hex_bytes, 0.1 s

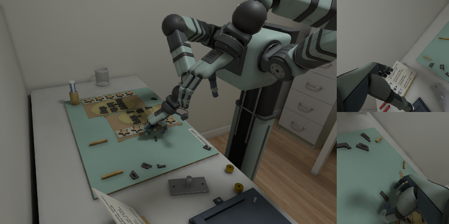R -26 552 754, 0 100 0, -98 0 -20, 26, tips 13 13 91, 13 66 92, 6 37 62, -8 34 55. L 84 237 482, 0 100 0, 88 0 47, 81, tips 13 10 103, 18 -89 104, 3 -89 105, -11 -90 102. Base. Camera 584, 2 50 86, 100 -5 0

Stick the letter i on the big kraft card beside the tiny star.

7FF80181E800800800C0A80782D8008087D2800800800800800800800800800800800800800000800800800800800800800800800800800800800800800
